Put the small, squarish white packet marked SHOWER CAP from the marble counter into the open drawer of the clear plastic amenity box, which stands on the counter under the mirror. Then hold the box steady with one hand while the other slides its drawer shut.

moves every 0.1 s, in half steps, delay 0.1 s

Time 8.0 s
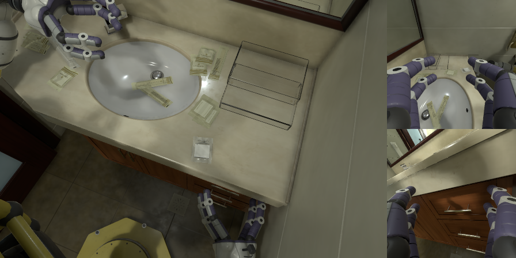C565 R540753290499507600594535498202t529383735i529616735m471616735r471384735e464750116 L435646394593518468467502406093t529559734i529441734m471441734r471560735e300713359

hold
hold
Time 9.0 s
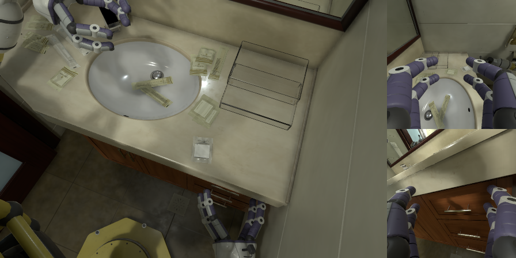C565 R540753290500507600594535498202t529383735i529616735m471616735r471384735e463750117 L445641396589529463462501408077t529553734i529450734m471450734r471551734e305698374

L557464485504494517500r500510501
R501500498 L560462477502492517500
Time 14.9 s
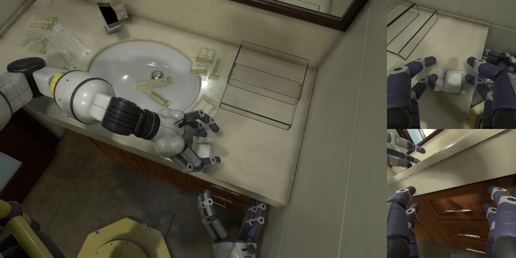C565 R540753290499507600594535498202t529383735i529616735m471616735r471384735e464750117 L516710329574567501502500400088t529557735i529443734m471443734r471557734e357692385

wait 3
Lt500495500i500505500m500505500r500495500
hold
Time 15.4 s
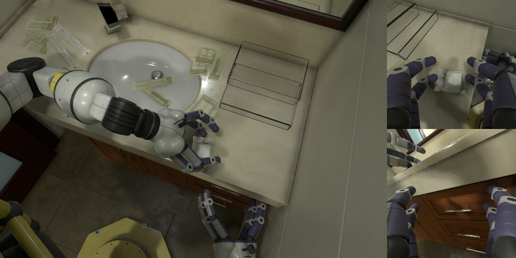C565 R540753290499507600594535498202t529383735i529616735m471616735r471384735e464750117 L516710329574567501502500400088t529557735i529443734m471443734r471557734e357692385

Lt500495500r500495500
Lt500495500i500505500m500505500r500495500
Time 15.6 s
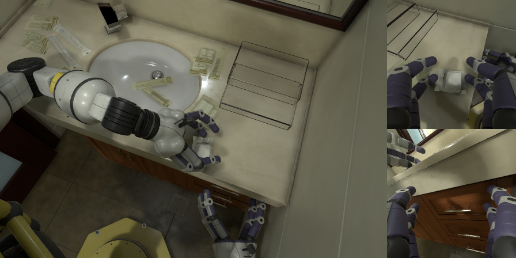C565 R540753290499507600594535498202t529383735i529616735m471616735r471384735e464750117 L516710329574567501502500400082t529554735i529446734m471446734r471554734e357692385

Lt500495500i500505500m500505500r500495500
Lt500495500r500495500
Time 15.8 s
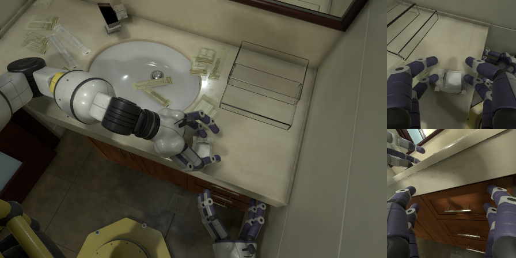C565 R540753290499507600594535498202t529383735i529616735m471616735r471384735e464750117 L516710329574567501502500400078t529551735i529448734m471447734r471552734e357692385

Lt500494500i500505500m500505500r500495500
Lt500494500i500505500m500505500r500495500
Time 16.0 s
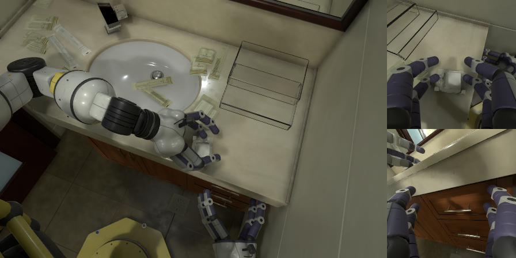C565 R540753290499507600594535498202t529383735i529616735m471616735r471384735e464750117 L516710329574567501502500400071t529548735i529451734m471450734r471549735e357692385

Lt500494500i500505500m500505500r500495500
Lt500494500i500505500m500505500r500495500
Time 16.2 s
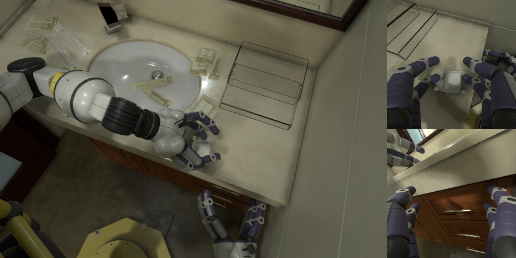C565 R540753290499507600594535498202t529383735i529616735m471616735r471384735e464750117 L516710329574567501502500400065t529544735i529454734m471452734r471546735e357692385

Lt500494500i500505500m500505500r500495500
Lt500494500i500505500m500505500r500495500
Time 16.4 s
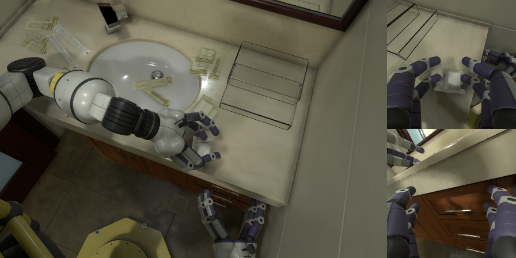C565 R540753290499507600594535498202t529383735i529616735m471616735r471384735e464750117 L516710329574567501502500400058t529541735i529457734m471454735r471544735e357692385

Lt500494500i500505500m500505500r500495500
Lt500495500i500504500m500505500r500495500
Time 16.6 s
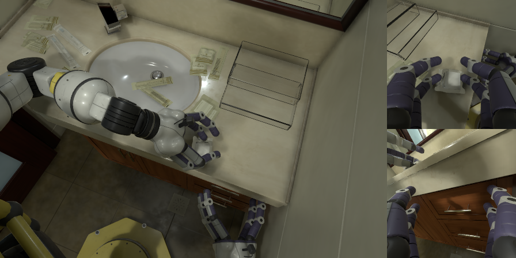C565 R540753290499507600594535498202t529383735i529616735m471616735r471384735e464750117 L516710329574567501502500400051t529537735i529460734m471456735r471541735e357692385

Lt500495500i500504500m500505500r500495500
Lt500495500i500504500m500506500r500494500
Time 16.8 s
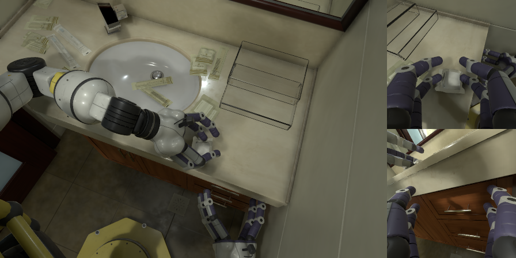C565 R540753290499507600594535498202t529383735i529616735m471616735r471384735e464750117 L516710329574567501502500400045t529533735i529463734m471458735r471539735e357692385

Lt500495500i500504500m500506500r500494500
Lt500495500i500504501m500506500r500494500
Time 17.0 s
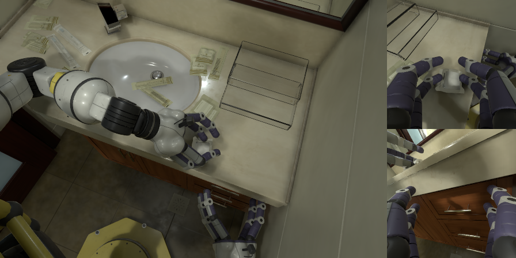C565 R540753290499507600594535498202t529383735i529616735m471616735r471384735e464750117 L516710329574567501502500400040t529530735i529465734m471459735r471537735e357692385

Lt500495500i500504500m500506499r500494499
Lt500495500i500505500m500507499r500493499
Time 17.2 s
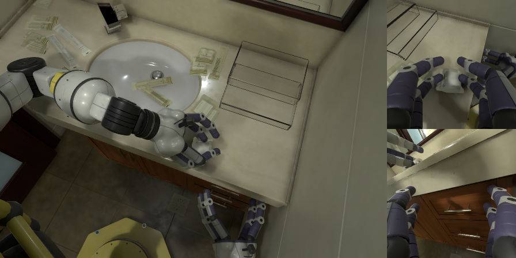C565 R540753290499507600594535498202t529383735i529616735m471616735r471384735e464750117 L516710329574567501502500400034t529527735i529467734m471462735r471534735e357692385

Lt500495500i500506500m500507499r500493499
Lt500495500i500505500
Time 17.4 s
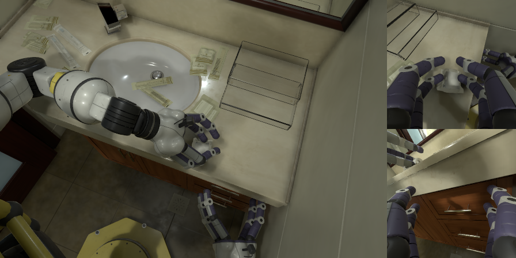C565 R540753290499507600594535498202t529383735i529616735m471616735r471384735e464750117 L516710329574567501502500400029t529524735i529469735m471464735r471532735e357692385

Lt500495500i500505500m500506500r500495500
Lt500495500i500505500m500505500r500495500
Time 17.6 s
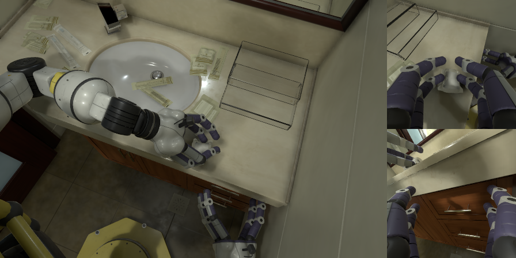C565 R540753290499507600594535498202t529383735i529616735m471616735r471384735e464750117 L516710329574567501502500400022t529521735i529473735m471466735r471529735e357692385

Lt500495500i500505500m500506500r500495500
Lt500495500i500505500m500507499r500494499
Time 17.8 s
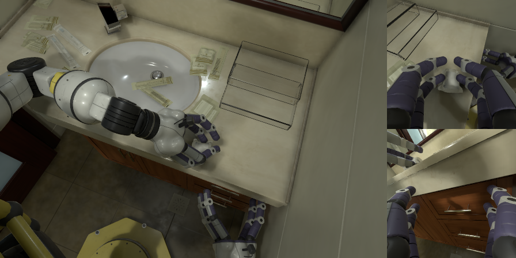C565 R540753290499507600594535498202t529383735i529616735m471616735r471384735e464750117 L516710329574567501502500400016t529517735i529475735m471468735r471527735e357692385

Lt500495500i500505500m500507499r500493499
Lt500495500i500505500m500507499
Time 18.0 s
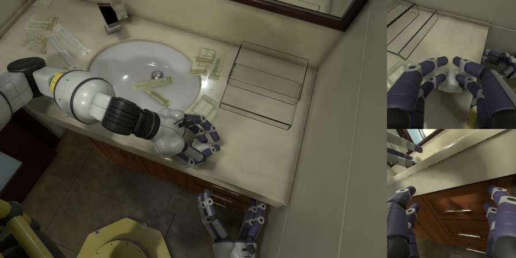C565 R540753290499507600594535498202t529383735i529616735m471616735r471384735e464750117 L516710329574567501502500400010t529514735i529478735m471470735r471525735e357692385

Lt500495500i500505500m500506500r500494500
Lt500495500i500505500m500506500r500494500
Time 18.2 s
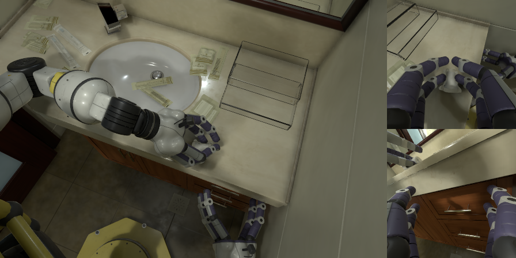C565 R540753290499507600594535498202t529383735i529616735m471616735r471384735e464750117 L516710329574567501502500400004t529511735i529481735m471472735r471522735e357692385

Lt500495500i500505500m500507500r500494500
Li500506500m500508499r500493499
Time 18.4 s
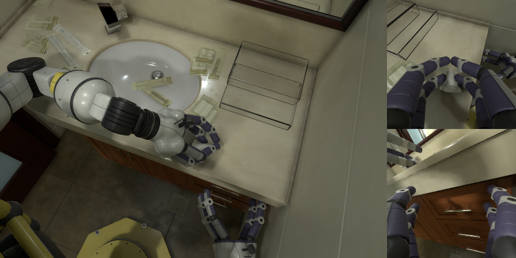C565 R540753290499507600594535498202t529383735i529616735m471616735r471384735e464750117 L516710329574567501502500400000t529508735i529484735m471473736r471521736e357692385

Li500507500m500508499r500492499
Li500508499m500509499r500492499
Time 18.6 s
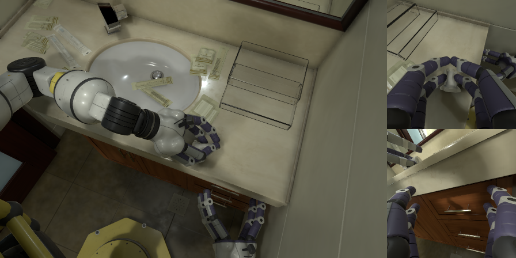C565 R540753290499507600594535498202t529383735i529616735m471616735r471384735e464750117 L516710329574567501502500400000t529507735i529485736m471475736r471519736e358692385

Li500509499m500508499r500492499
Li500509498m500509499r500492499
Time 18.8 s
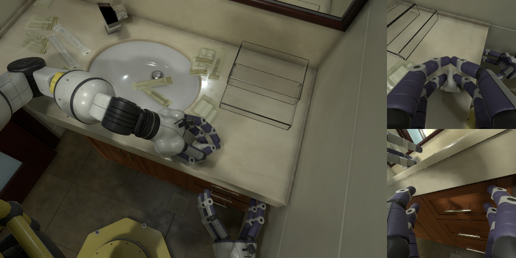C565 R540753290499507600594535498202t529383735i529616735m471616735r471384735e464750117 L516710329574567501502500400000t529508736i529486737m471477736r471516736e358692385

Lm500509499r500492499
Lm500509498r500492498
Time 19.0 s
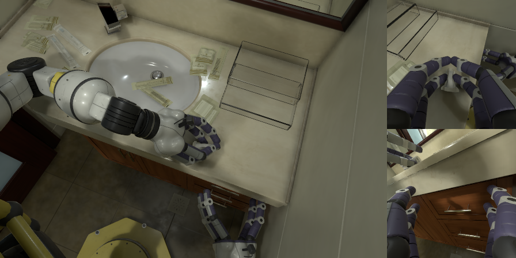C565 R540753290499507600594535498202t529383735i529616735m471616735r471384735e464750117 L516710329574567501502500400000t529509736i529487737m471479736r471514736e358692385

Lm500509498r500493498
Lt500494497i500509496m500508497r500494497
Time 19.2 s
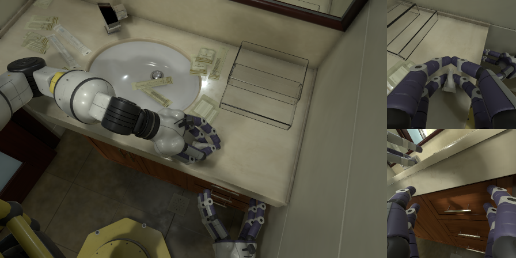C565 R540753290499507600594535498202t529383735i529616735m471616735r471384735e464750117 L516710329574567501502500400000t529509736i529488737m471482737r471511736e358692385

Lt500491496i500514494m500512495r500489495
Lt500488494i500518492m500517493r500484493
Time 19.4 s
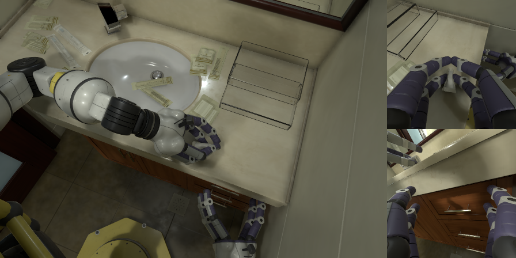C565 R540753290499507600594535498202t529383735i529616735m471616735r471384735e464750117 L516710329574567501502500400000t529509736i529488737m471482736r471511736e358692385

Lt500486494i500520491m500518492r500483492
hold
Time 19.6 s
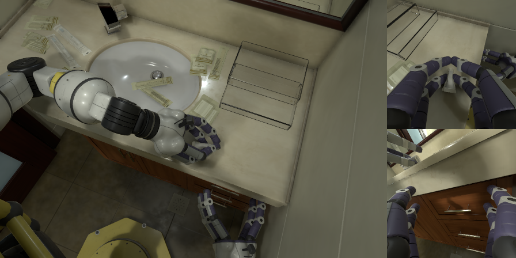C565 R540753290499507600594535498202t529383735i529616735m471616735r471384735e464750117 L516710329574567501502500400000t529509736i529488737m471483736r471511736e358692385

Lt500487494
hold
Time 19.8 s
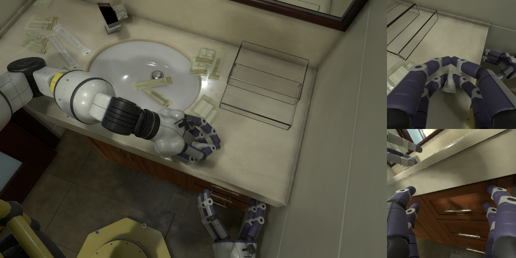C565 R540753290499507600594535498202t529383735i529616735m471616735r471384735e464750117 L516710329574567501502500400000t529508736i529488737m471483736r471511735e357692385

hold
hold
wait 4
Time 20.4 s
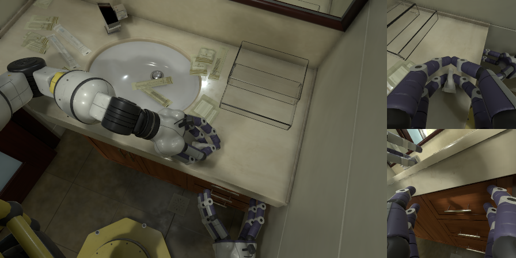C565 R540753290499507600594535498202t529383735i529616735m471616735r471384735e464750117 L516710329574567501502500400000t529508736i529488737m471483736r471510735e357692385

hold
hold
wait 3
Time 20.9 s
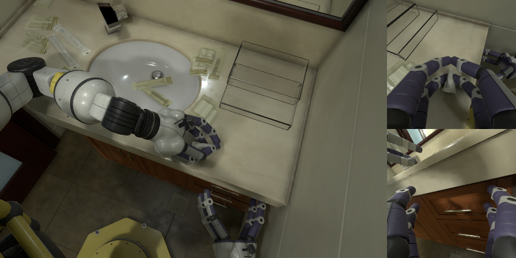C565 R540753290499507600594535498202t529383735i529616735m471616735r471384735e464750117 L516710329574567501502500400000t529508736i529488737m471483736r471510735e357692385

hold
hold
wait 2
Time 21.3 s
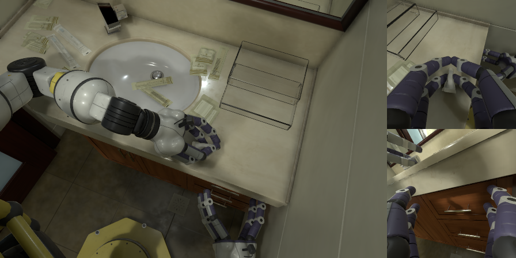C565 R540753290499507600594535498202t529383735i529616735m471616735r471384735e464750117 L516710329574567501502500400000t529508736i529488737m471483736r471510735e357692385

hold
hold
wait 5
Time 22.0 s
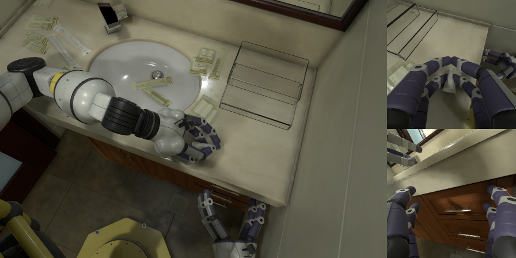C565 R540753290499507600594535498202t529383735i529616735m471616735r471384735e464750117 L516710329574567501502500400000t529508736i529488737m471483736r471510735e357692385

hold
hold
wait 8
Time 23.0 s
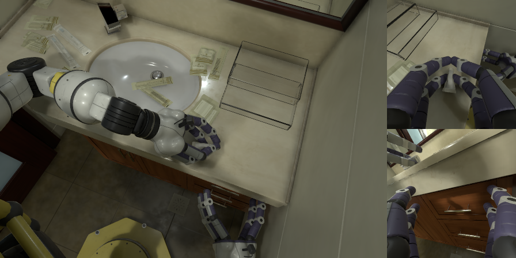C565 R540753290499507600594535498202t529383735i529616735m471616735r471384735e464750117 L516710329574567501502500400000t529508736i529488737m471483736r471510735e357692385

hold
hold
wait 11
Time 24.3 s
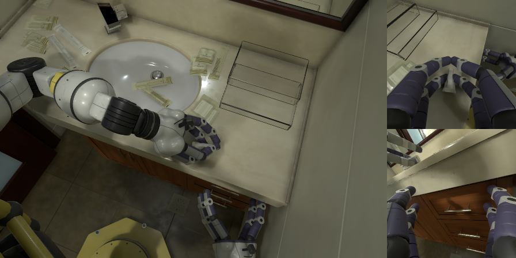C565 R540753290499507600594535498202t529383735i529616735m471616735r471384735e464750117 L516710329574567501502500400000t529508736i529488737m471483736r471510735e357692385

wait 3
Rt500501500i500499500m500499500r500501500 L500500500
R495502496502506501500t500512500i500488500m500488500r500512500 L500488500
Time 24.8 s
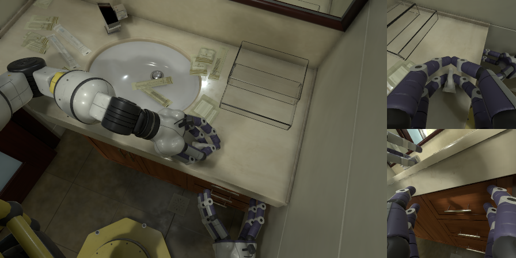C565 R540753290499507600594535498202t529383735i529616735m471616735r471384735e464750117 L516710329574567501502500400000t529508736i529488737m471483736r471510735e357692385

R489506491502514501500 L502474501
R480506486503522503500t500510500i500489500m500489500r500511500 L505462507
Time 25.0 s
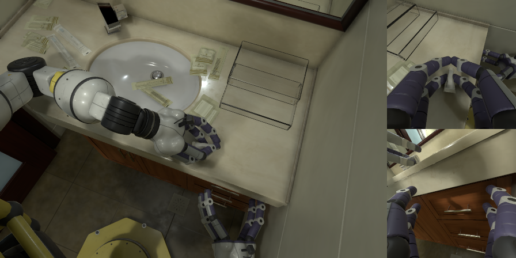C565 R540753289502506600593536496193t529390735i529609735m471609735r471391735e462750117 L516708329574567501501500400000t529508736i529488737m471483736r471511735e358691385

R477502481505528504500t500506499i500490499m500490499r500510499 L508456512
R472494477506532502500t500505500i500489500m500489500r500511500 L513452519501500498500
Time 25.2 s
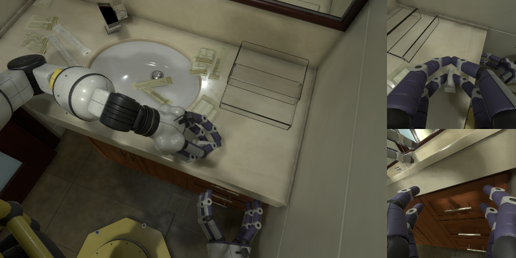C565 R538754287511505599592537488181t529396735i529603735m471603735r471397735e453748116 L516704329574567501502500400000t529508736i529488737m471483736r471511735e359690386

R475478474507532498500t500506500i500489500m500489500r500511500 L518454522
R477454471508528491500t500507500i500488500m500488500r500511500 L525458533500498497500
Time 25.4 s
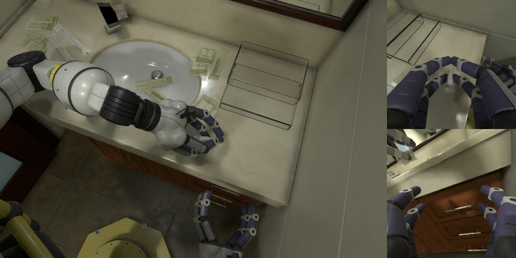C565 R536752285523503597590537478170t529400735i529596735m471596735r471405735e439745117 L518699332575567501501500400000t529508736i529488737m471483736r471511735e361687387

R480428471507520485500t500508500i500489500m500489500r500511500e412460500 L533462542498498496500
R489410473505510481500t500508500i500489500m500489500r500511500e455474492 L538474552499500494500r500483493
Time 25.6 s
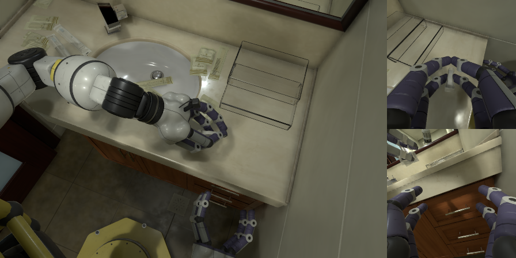C565 R534746281533500595589534469158t529405735i529589735m471589735r471411735e426740118 L521694336575566501502499400000t529508736i529488737m471483736r471511735e363684388

R499404479504500480500t500508500i500488500m500488500r500511500e495492481 L540490556501500496500
R506400487503494477500t500509500i500488500m500488500r500511500e525508482 L543496558502498494500
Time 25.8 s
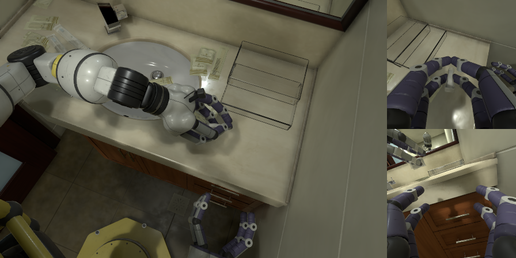C565 R533736278536497593590527467147t529410735i529582735m471582735r471418735e420736117 L525692341576565501502499400000t529508736i529488737m471483736r471511735e364682389

R508398496503490477500t500509500i500488500m500488500r500511500e540516489 L543494558501498493500
R511400509502490481500t500510500i500488500m500488500r500512500e549526509 L543496558
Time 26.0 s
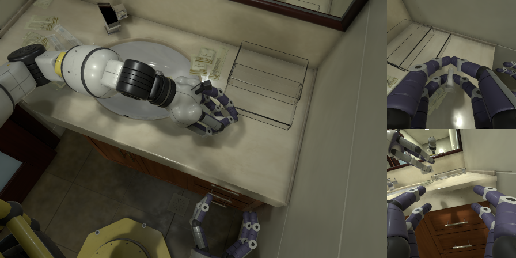C565 R534725277533493594593519469134t529415735i529575735m471575735r471424735e421737115 L530691347577564501502499400000t529508736i529488737m471483735r471511736e364681389

R518402522501490483500t500510500i500488500m500488500r500512500e557536531 L543496558501498496500
R525414542499488486500t500510500i500488500m500488500r500512500e566548565 L541496557501498496500
